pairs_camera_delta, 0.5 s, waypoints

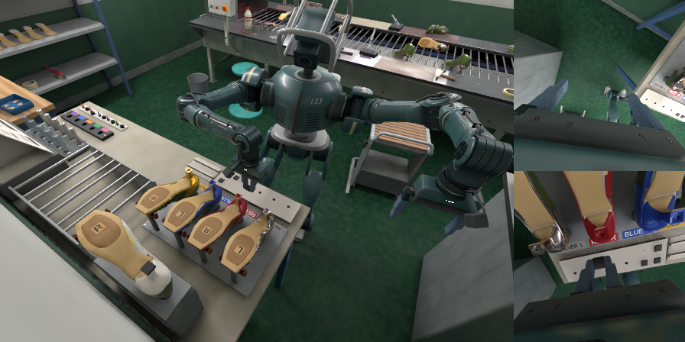R -26 53 851, -2 68 73, -85 -39 35, 19. L 387 117 583, -3 69 72, -94 -27 22, 110. Base. Camera 1620, 3 -69 -72

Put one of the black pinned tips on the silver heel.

R: position x=+55 y=+32 z=-89 rotation rx=-0.5 ry=-0.1 rz=+0.1 grip=-19 | L: position x=+1 y=+0 z=+0 rotation rx=+0.0 ry=+0.0 rz=+0.1 | base forward=+0 left=+0 turn_left=+0.0
